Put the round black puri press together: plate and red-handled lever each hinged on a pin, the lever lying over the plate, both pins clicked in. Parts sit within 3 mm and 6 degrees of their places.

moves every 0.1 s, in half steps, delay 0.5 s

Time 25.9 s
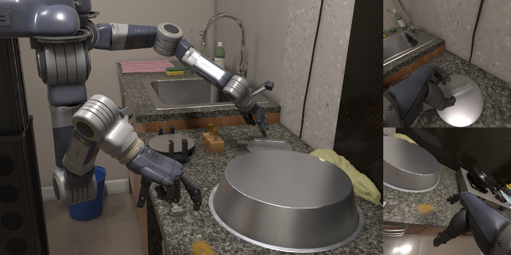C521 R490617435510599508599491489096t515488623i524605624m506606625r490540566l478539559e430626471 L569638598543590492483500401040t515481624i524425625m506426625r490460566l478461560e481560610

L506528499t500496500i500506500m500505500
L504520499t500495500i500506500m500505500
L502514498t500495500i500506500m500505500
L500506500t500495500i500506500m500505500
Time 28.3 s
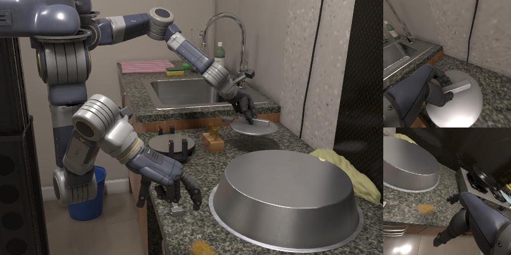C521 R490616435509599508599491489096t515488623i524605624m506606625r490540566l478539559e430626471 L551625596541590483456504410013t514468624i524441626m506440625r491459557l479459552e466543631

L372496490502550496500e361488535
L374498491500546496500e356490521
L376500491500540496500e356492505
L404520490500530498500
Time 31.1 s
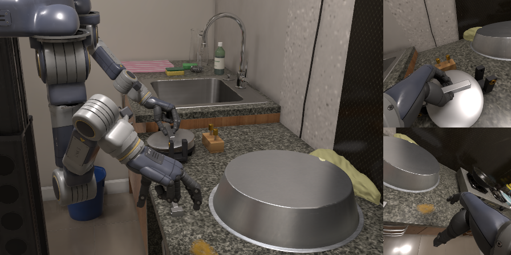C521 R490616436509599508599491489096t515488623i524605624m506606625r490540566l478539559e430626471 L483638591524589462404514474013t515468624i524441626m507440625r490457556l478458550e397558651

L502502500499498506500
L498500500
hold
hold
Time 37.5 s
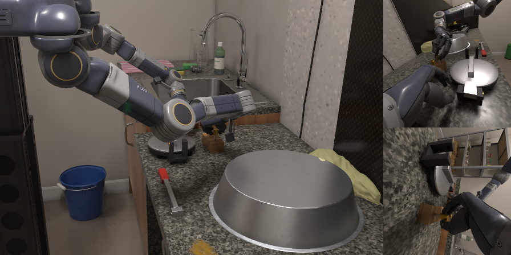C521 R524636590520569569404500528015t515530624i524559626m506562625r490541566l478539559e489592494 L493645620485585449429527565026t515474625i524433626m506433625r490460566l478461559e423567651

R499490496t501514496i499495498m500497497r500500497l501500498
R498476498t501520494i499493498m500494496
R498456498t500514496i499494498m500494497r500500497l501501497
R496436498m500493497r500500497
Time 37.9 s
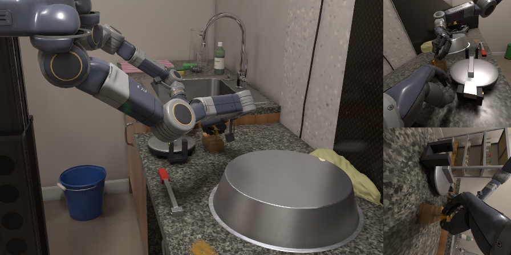C521 R524637590520569569404500528015t515528625i524559625m506557626r490541566l478539559e489592494 L493645620485584449429527565026t515474625i524433626m506433625r490460566l478461559e423567651

R480428502498498498500i498493498r500500497l500500498
R455434509499494494500t501516495i498492497m499492496r500500497l500500498e508494485
R430458514498486482500t501518494i499491497m499491496r500500497l500500498e504502486
R413490518494476465500m499490496l500501498e497508494
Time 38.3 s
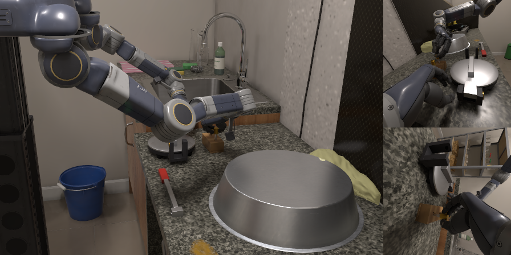C521 R524633590521569569404500528012t516532624i524559625m506558625r490541564l479539557e490592493 L493645620485584449429527565026t515474625i524433626m506433625r490460566l478461559e423567651

R409512519491470455500r500501497l500501498e496506503
R413516518490468450500t502519494l500501498
R421514517490468450500
R428514515488470452500t501513496i498495498m500494497r499501499l500501499
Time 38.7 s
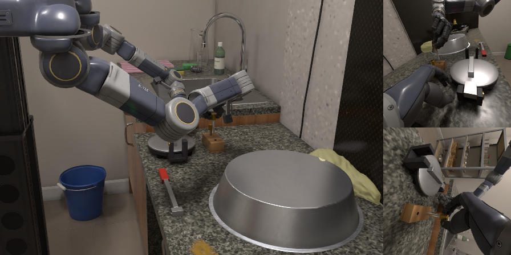C521 R518620591521569569403504525011t515532624i523558625m506558625r490540560l479540554e491591489 L493645620485584449429527565026t515474625i524433626m506433625r490460566l478461559e423567651

R430514514486470452500i498494498
R432512514484472450500r499501499
R434512514482472449500m499493497r500501499
R434514512480472451500
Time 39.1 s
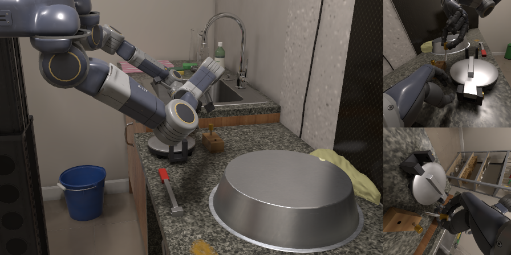C521 R500622596529565570408538502011t515532624i524558625m506558625r490541557l478541552e491591491 L493645620485584449429527565026t515474625i524433626m506433625r490460566l478461559e423567651

R434516512480474451500
R434516514480476451500e474462577
R432518514478476453500
R430520514476476453500t501514496i499492497m500492496
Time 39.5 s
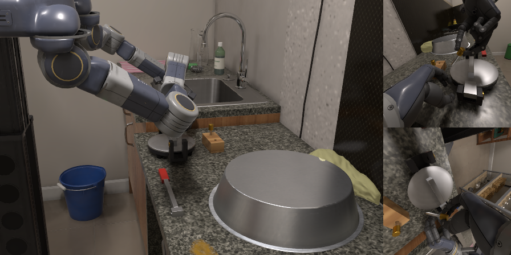C521 R485625600537561570430568478012t515532624i523558625m507558625r490542556l478542551e491586500 L493645620485584449429527565026t515474625i524433626m506433625r490460566l478461559e423567651

R426526515474478452500t501512497i499493498m500493497
R423534517474478452500
R434542514475482459500t501514496
R452552510482486470500t501516495i499492497m499492496
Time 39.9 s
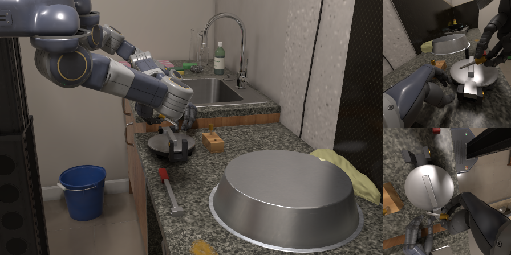C521 R471628603546557569466582455011t515532624i523558625m506558625r490543556l478542551e485579517 L493645620485584449429527565026t515474625i524433626m506433625r490460566l478461559e423567651

R473552505488492480500t502518494m499491496
R494542501t502519493i498491496
R502526498
R502510498500498502500t501512496i499494498m500494497
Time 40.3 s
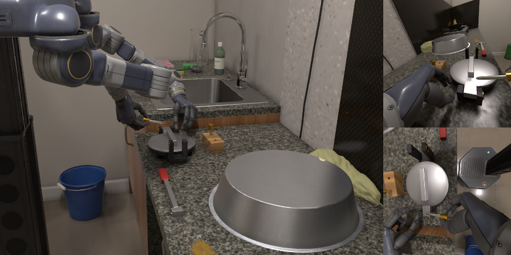C521 R456635607553552566504577436012t515531624i524558625m506558625r490543556l478542551e466576534 L493645620485584449429527565026t515474625i524433626m506433625r490460566l478461559e423567651

hold
R498498498
hold
hold
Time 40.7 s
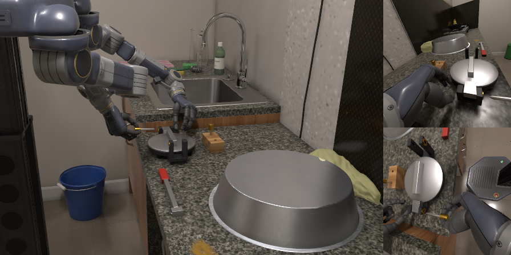C521 R452645609557550565516571431011t515532624i524558625m505558625r490543556l478542551e458580537 L493645620485585449429527565026t515474625i524433626m506433625r490460566l478461559e423567651

hold
R497498496
hold
R499498496
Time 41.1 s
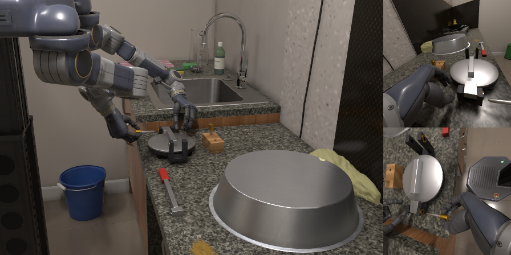C521 R452646609556551565516571431011t515532624i524558625m506558625r490543556l478542551e458580537 L493645620485584449429527565026t515474625i524433626m506433625r490460566l478461559e423567651

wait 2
R496498498503510494500 Lt500495500i500505500m500504500
R494498497503518490500 L496498498i500506500m500505500
R498498498501514492500 L494498497t500495500i500506500m500505500
R504498500 L492498497t500495500i500506500m500505500
R508498501 Lt500495500i500506500m500505500
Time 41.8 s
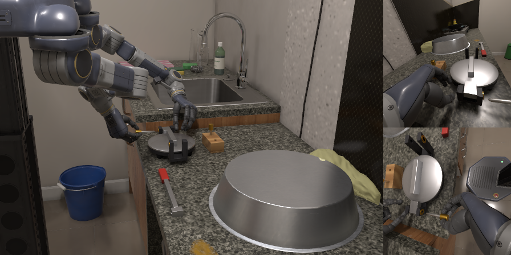C521 R452646609556551565516571431011t515532624i524558625m506558625r490543556l478542551e458580537 L493645620485584449429527565026t515474625i524433626m506433625r490460566l478461559e423567651

R510498499 L495498495t499495500i500507500m500505500
R512498499 L495498495502502500500t499495500i500507500m500505500
R512498501 L492498497t500495500i499506499m500505500
R514498502 L492498497t500495500m500505500
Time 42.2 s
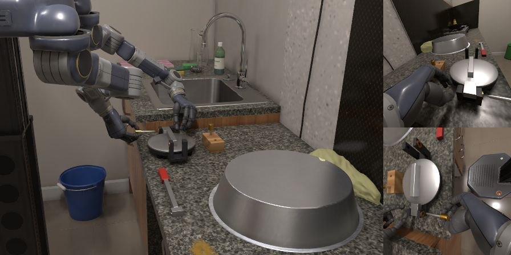C521 R452646608564547560513571430011t515532624i524558625m506558625r490543556l478542551e453580539 L492645620485584449429527565015t516468625i524439626m506438625r490460566l478461559e422567651

R522498503t502514496i498492497m500493497 L492500497t500498499i499502499m500501499
R530498504t503517495i498492497 L494500497t501492497i499504499m499504498r500500499l501500499
R537498507t504519494i498491497m500492497 L496500498t502485494i498508497m499506497r500500497l501500497
R541498507t505519494e510490499 L495500495t503483494i497512496m499508497
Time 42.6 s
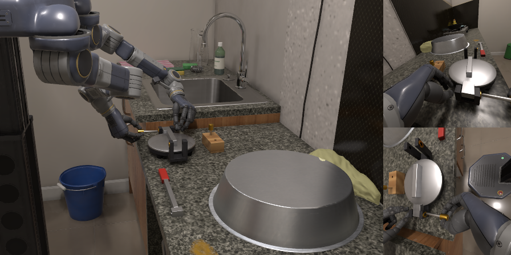C521 R455646609564548560513571430011t515531624i524558625m506558625r490543556l478542551e454580539 L491645619484585449429526566001t515462625i524447626m506445625r490460566l478461559e422566651

R544496505t505520494i499493498 L489500493500502500500t503483493i497513495m500508496r500500497l501500497
R541496507i499495498m500491496 L485500492r500500497
R532496504t502517495m500487494 L483500492r500500497l500500498
R522496503t499505498i500498499 L483500494t502484493i497512495r500500497l500500498
